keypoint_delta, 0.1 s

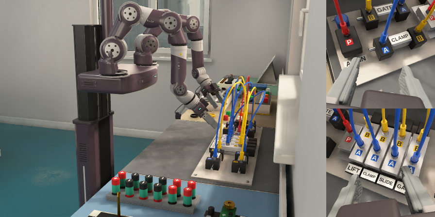R 219 431 1527, 68 72 14, 20 0 -98, 61. L 307 428 1876, 48 70 -53, -74 1 -67, 61. Base. Camera 559, 0 23 97, 100 0 0

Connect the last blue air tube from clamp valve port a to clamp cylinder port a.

R462476483497499508501499491 L478475536493500493506500504 B500500500
